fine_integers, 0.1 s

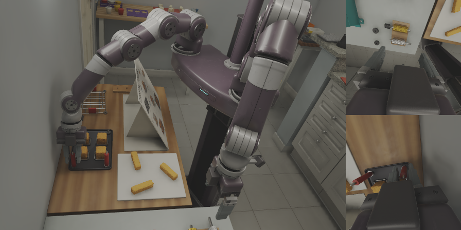R 608 -45 53, 11 27 -95, 92 -40 -1, 29. L 344 404 226, -1 0 -100, -40 -92 1, 94. Base. Camera 753 642 822, -51 -61 -61, -83 54 15
60832,-4492,5294,-24704,-16109,-3702,2888,34402,40443,22642,30701,-6457,-102,9400,0,0,0

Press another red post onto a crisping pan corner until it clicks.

60692,-4562,5283,-24701,-16106,-3701,2888,34398,40430,22644,30703,-6457,-101,9400,0,4,1
